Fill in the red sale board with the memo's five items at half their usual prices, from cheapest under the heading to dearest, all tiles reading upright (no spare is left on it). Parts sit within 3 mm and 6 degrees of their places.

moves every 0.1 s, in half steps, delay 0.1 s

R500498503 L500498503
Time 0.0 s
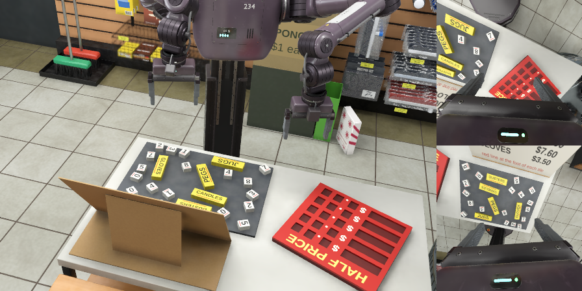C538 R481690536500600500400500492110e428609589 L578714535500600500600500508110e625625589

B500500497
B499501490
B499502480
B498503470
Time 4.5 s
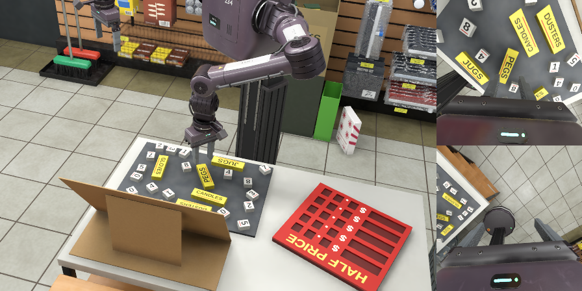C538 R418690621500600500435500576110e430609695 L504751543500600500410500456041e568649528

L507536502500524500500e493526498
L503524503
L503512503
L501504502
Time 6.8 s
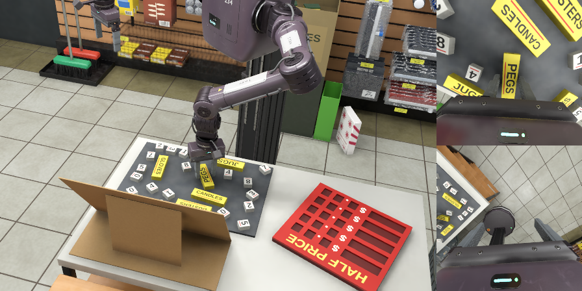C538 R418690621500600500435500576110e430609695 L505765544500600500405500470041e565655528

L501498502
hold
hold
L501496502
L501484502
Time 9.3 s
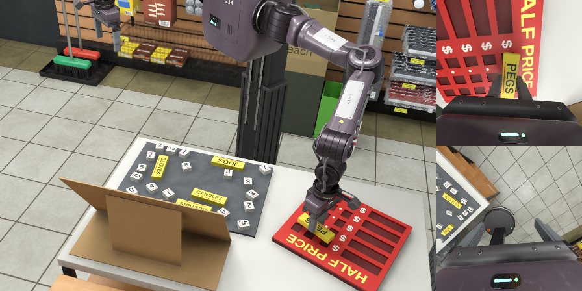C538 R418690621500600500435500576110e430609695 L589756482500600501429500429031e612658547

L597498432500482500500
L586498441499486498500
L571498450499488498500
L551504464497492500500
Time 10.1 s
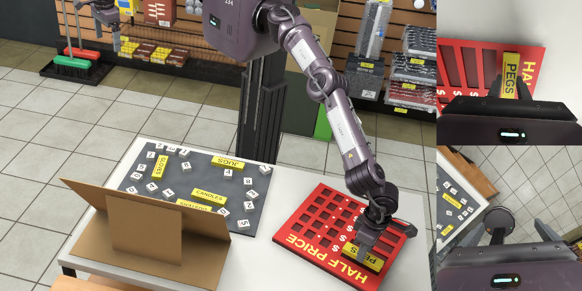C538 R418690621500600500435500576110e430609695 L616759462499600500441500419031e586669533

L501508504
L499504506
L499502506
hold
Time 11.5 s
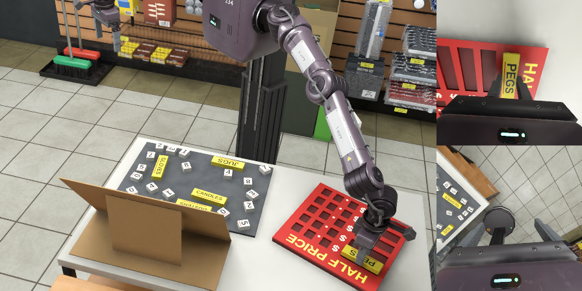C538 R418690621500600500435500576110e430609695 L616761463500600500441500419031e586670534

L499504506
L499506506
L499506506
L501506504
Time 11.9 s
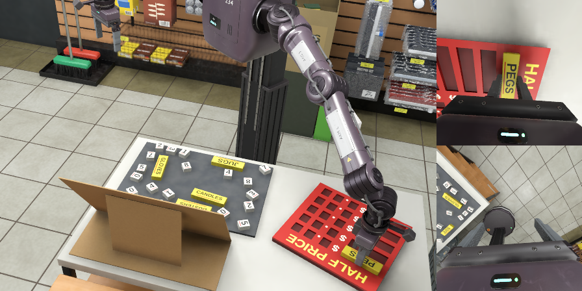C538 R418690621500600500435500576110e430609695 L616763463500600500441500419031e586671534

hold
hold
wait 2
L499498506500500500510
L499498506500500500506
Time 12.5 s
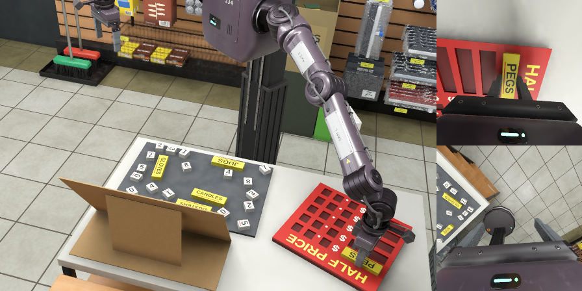C538 R418690621500600500435500576110e430609695 L616764463500600500441500419031e586671534

hold
hold
L498494504
L498482504
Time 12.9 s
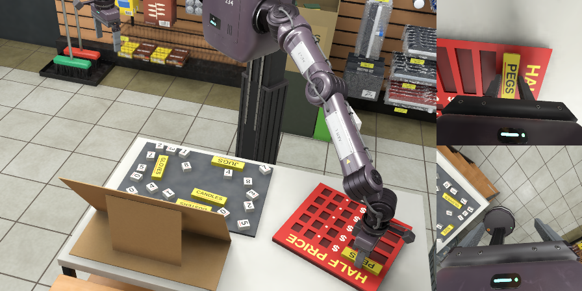C538 R418690621500600500435500576110e430609695 L616764463500600500442500419037e586671534

L497468505
L492462509
L479468515
L455482527500502500497
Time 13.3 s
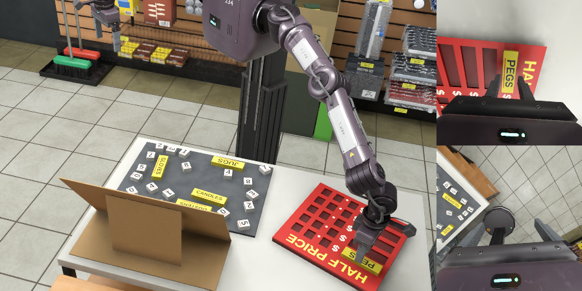C538 R418690621500600500435500576110e430609695 L614757464500600500442500419037e589665534

L431492535502504499500
L410492542500506500500
L393496549500506500500
L384496550500504500500
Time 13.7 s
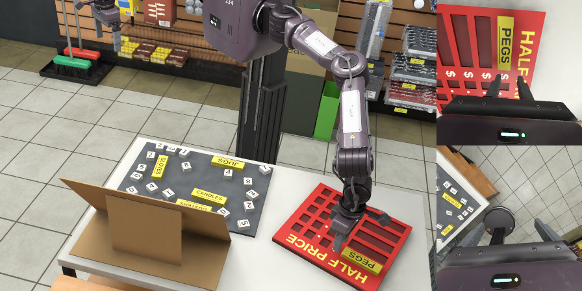C538 R418690621500600500435500576110e430609695 L598756471500600500439500421034e601659539

L384498550501506502500
L385498549501506502500
L387500551500504500500
L387500551500504500500
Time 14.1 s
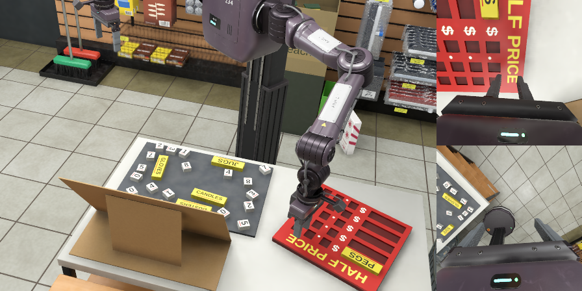C538 R418690621500600500435500576110e430609695 L572756481501600500436500423034e604657541

L387498551501506502500
L388498550501506502500e459500474
L388498550500506500500e450496471
L385498549500506500500
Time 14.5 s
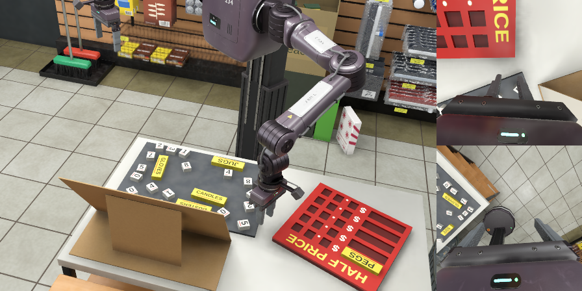C538 R418690621500600500435500576110e429609695 L543756494501600500433500426034e596657536

L385496549501506502500
L388498550
L388498550500504500500
L389498551500506500500
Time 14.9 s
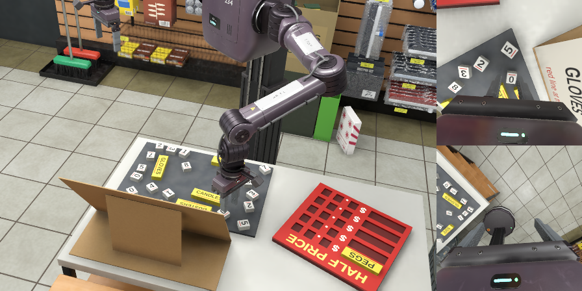C538 R418690621500600500435500576110e430609695 L518756504500600500430500429034e580659530

L387498551498506501500e406504483
L388498550498506501500
L390496548
L402498544500504500500
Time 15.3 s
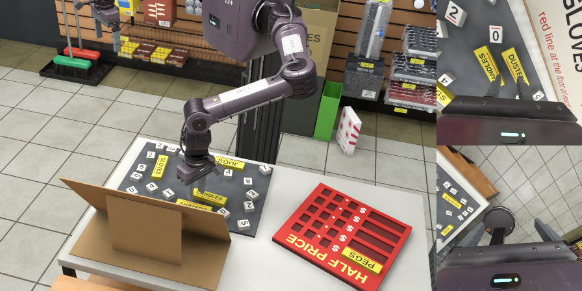C538 R418690621500600500435500576110e430609695 L496756513500600500427500431034e565659528

L419498537500504500500
L443500528
L464502519500502500500
L480506511
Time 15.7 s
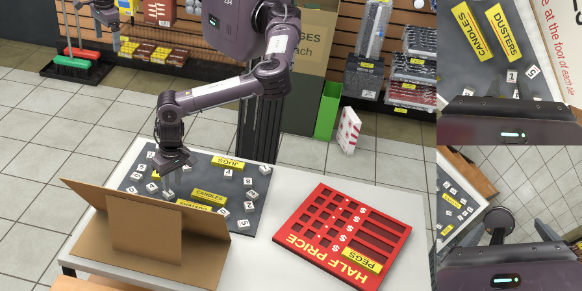C538 R418690621500600500435500576110e430609695 L478757521501600500426500433034e547662530

L493512503
L498512501
L501506502
hold
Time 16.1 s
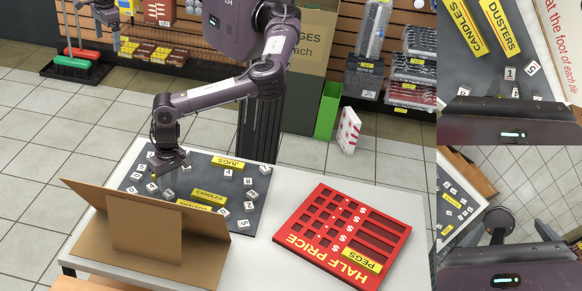C538 R418690621500600500435500576110e430609695 L477759521501600500426500433034e545663530

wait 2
L501500502
hold
L501508502
L502516499
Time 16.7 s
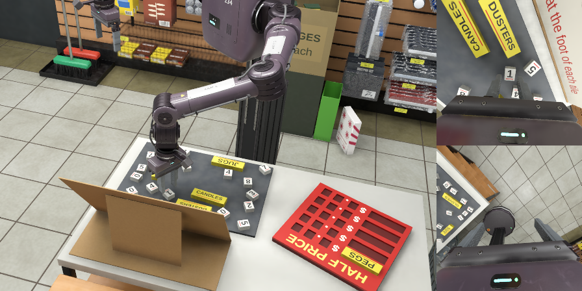C538 R418690621500600500435500576110e430609695 L477760521500600500426500433034e545663530

L502518499
L501516502
L501512502
L501508502501500502484
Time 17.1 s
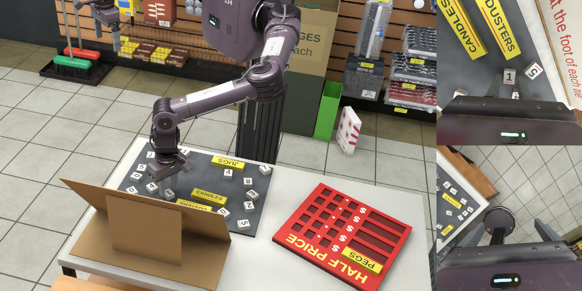C538 R418690621500600500435500576110e430609695 L477764521501600500425500433034e544665531

hold
L501498502498500501500
hold
hold
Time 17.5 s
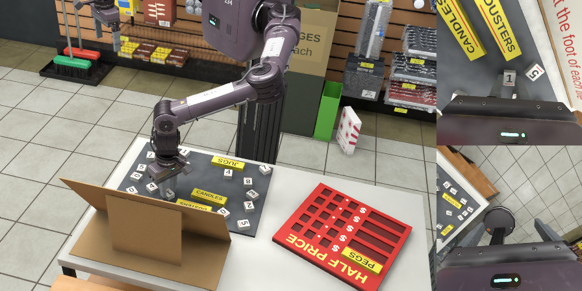C538 R418690621500600500435500576110e430609695 L477765521500600500425500433025e544666531

hold
L501496502
L503484503500500500490e494488499
L504470502
L512462498500504500500
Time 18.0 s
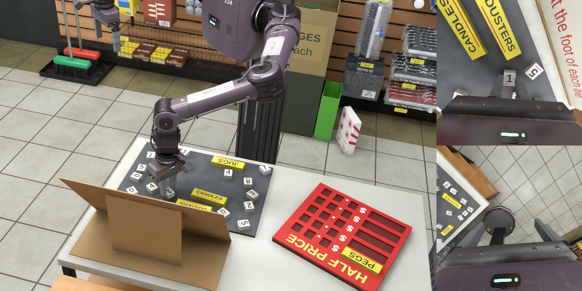C538 R418690621500600500435500576110e430609695 L477762521500600500425500433025e544664531

L523462494500508500500
L549470484500516500500
L574482476502524499500
L596492469502530499500
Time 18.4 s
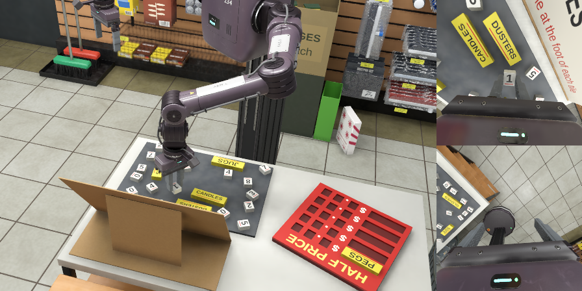C538 R418690621500600500435500576110e430609695 L487755517500600500418500443025e555659528

L611498462500536500500
L619500460500538500500
L619498460500538500500
L618498461500538500500e584488517
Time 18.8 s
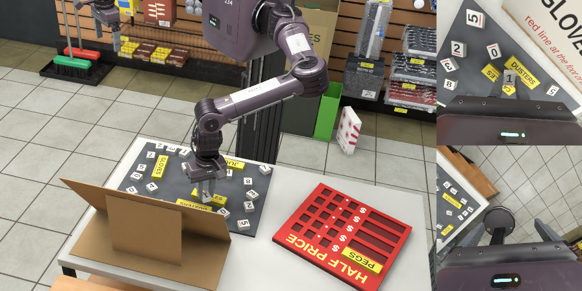C538 R418690621500600500435500576110e430609695 L509755509500600500406500465025e572658529

L615498461499540498500
L615498461499540498500
L618500461500538500500
L618498461500538500500
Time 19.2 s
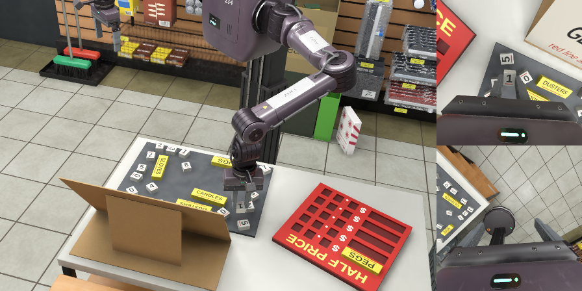C538 R418690621500600500435500576110e430609695 L539755499500600500400500498025e596656536

L618498461499540498500
L615498461499540498500
L615498461500538500500
L616498462500538500500
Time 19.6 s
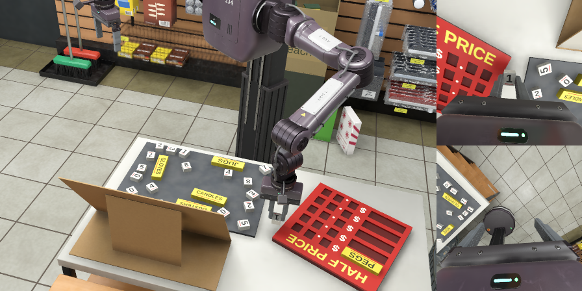C538 R418690621500600500435500576110e430609695 L565755489500600500404500528025e607657543

L615498464500540500500
L602496466499536498500
L585498472499528498500
L562506481500520500500
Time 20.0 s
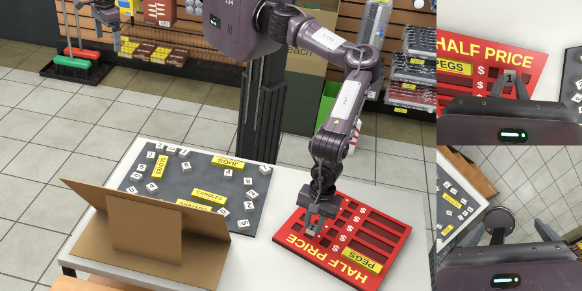C538 R418690621500600500435500576110e430609695 L586755482500600500413500550025e610656545

L540514488500514500500
L521518494499508498500
L510518500499504498500
L503514503
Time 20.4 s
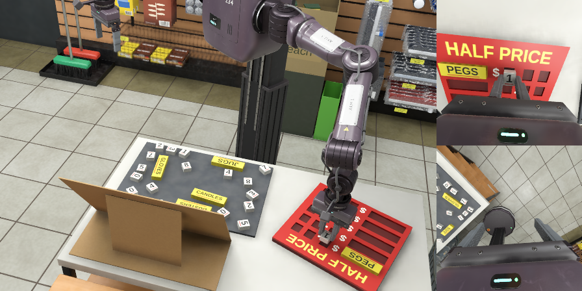C538 R418690621500600500435500576110e429609695 L594759479500600500419500558025e608657544

L500508503
hold
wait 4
L501498502
hold
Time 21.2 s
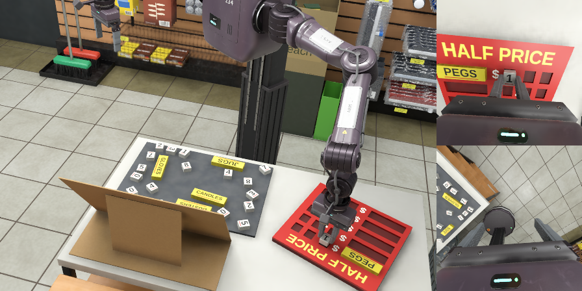C538 R418690621500600500435500576110e429609695 L594761479500600500419500558025e608657544

hold
hold
L501502504
L502506506
L501506504
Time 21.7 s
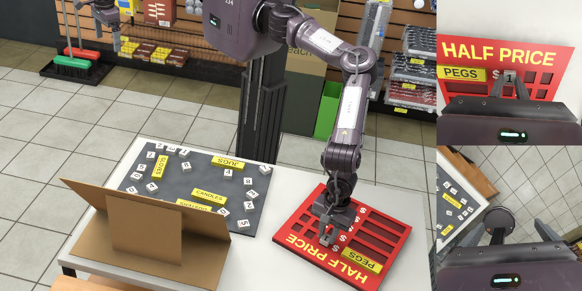C538 R418690621500600500435500576110e430609695 L594761479500600500419500558025e608657544

L500506503
L500506503
L500506503
hold
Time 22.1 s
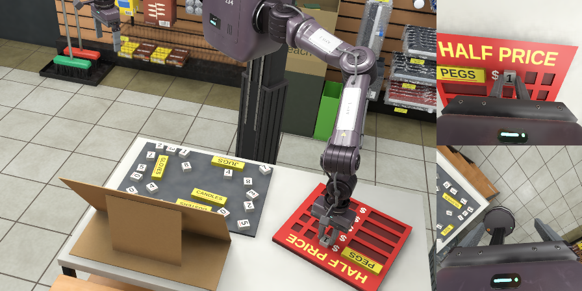C538 R418690621500600500435500576110e430609695 L594763479500600500419500558025e607657543

hold
hold
L500498503498500501510
L500498503498500501506
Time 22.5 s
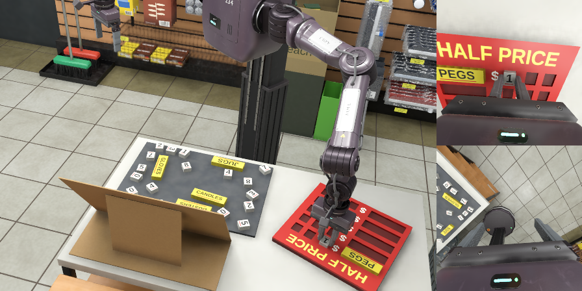C538 R418690621500600500435500576110e429609695 L594764479500600500419500558025e607657543

L503498503500500500500
hold
hold
hold
hold
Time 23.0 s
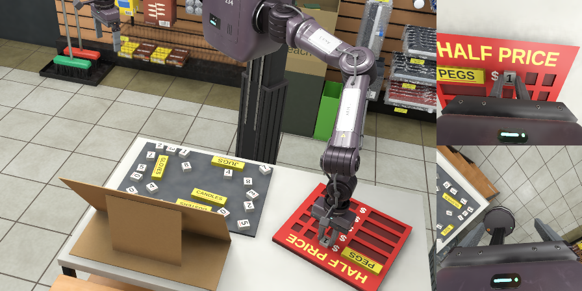C538 R418690621500600500435500576110e430609695 L594764479500600500419500558025e607657543

hold
L500494503
L498482504
L497470505500500500510
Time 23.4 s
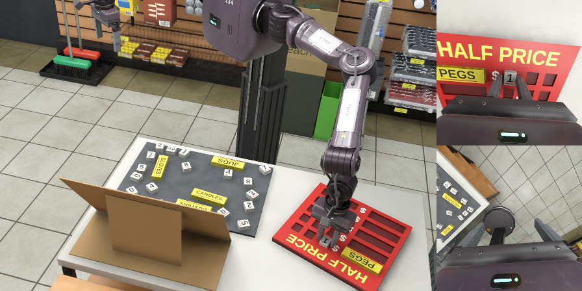C538 R418690621500600500435500576110e430609695 L594764479500600500419500558031e607657543

L492464509
L483468517500502500500
L464480535500504500500
Re501500494 L444492551500506500500e519506518
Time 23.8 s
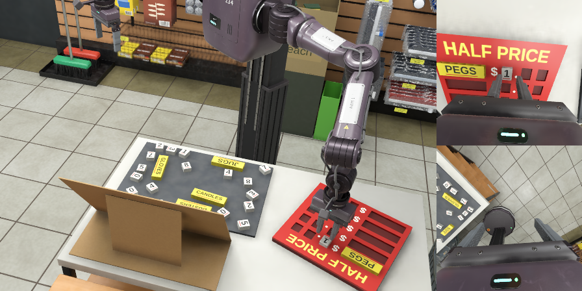C538 R418690621500600500435500576110e429609695 L592757481500600500419500559031e610656546

L426498568500508500500
L411498577500510500500
L409498584500510500500
L408498583501510502500
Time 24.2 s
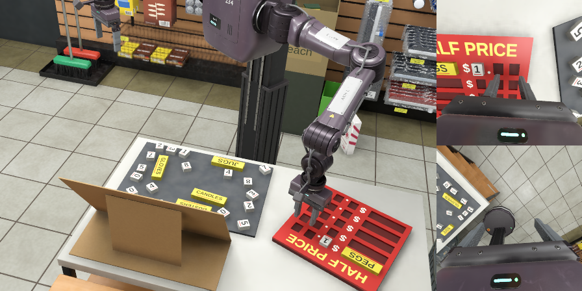C538 R418690621500600500435500576110e430609695 L576757495500600500423501564041e615657550

L408498583501510502500
L409500582500508500500
L420500573500508500500
L433498560501508502500
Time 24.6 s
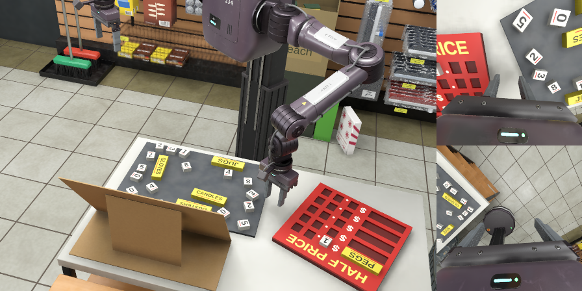C538 R418690621500600500435500576110e430609694 L555757513500600499428501569041e613657548

L451498545
L470500530500502500500
L484508518500502500500
L493514511
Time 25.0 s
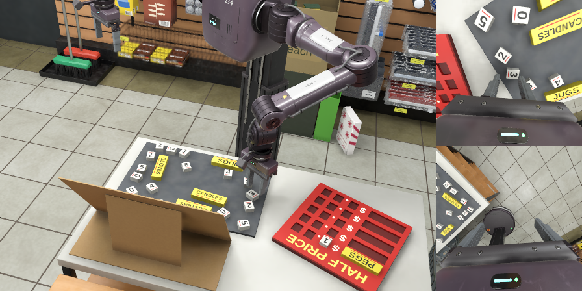C538 R418690621500600500435500576110e430609694 L544757523500600500430500572041e608657544

L498512504
L498506501
hold
hold
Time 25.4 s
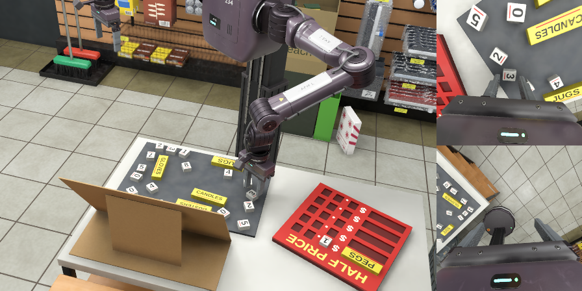C538 R418690621500600500435500576110e430609694 L543760524500600500431500572041e606657543

hold
L501506504
L501516504
L500518503
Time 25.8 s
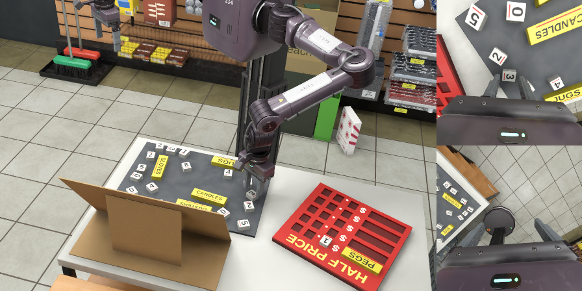C538 R418690621500600500435500576110e430609694 L543761524500600500431500572041e606657542

L500518503
L500512503
L501506504500500500483
hold
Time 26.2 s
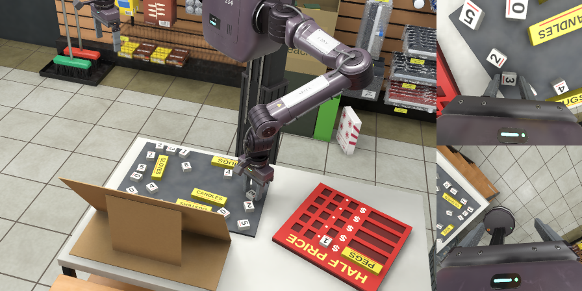C538 R418690621500600500435500576110e430609694 L543765524500600500431500572041e604658541

hold
L501498502
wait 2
L500496503
L500484503500500500490
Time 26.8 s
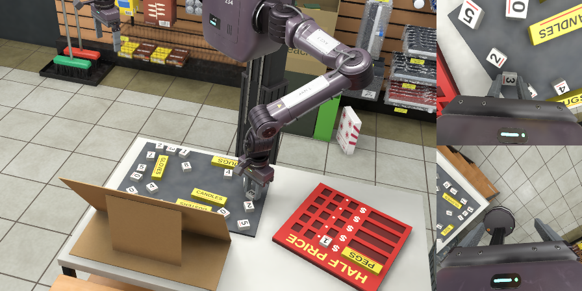C538 R418690621500600500435500576110e430609694 L543765524500600500431500572031e604658541

L501470502
L507462497500492500500
L514460489500482500500
L530470476500464500500
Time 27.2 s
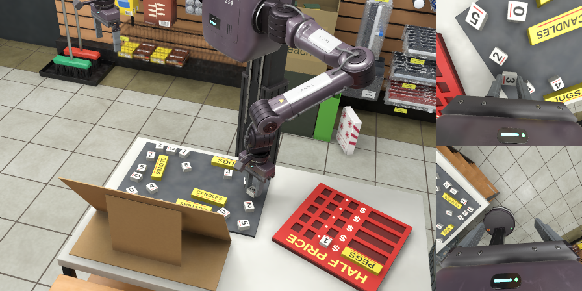C538 R418690621500600500435500576110e430609694 L544758523500600500427500569031e608657544

L545484461500446500500
L560492446500428500500e521504519
Re502502496 L570496438499414498500e519508518
L575498434499410498500
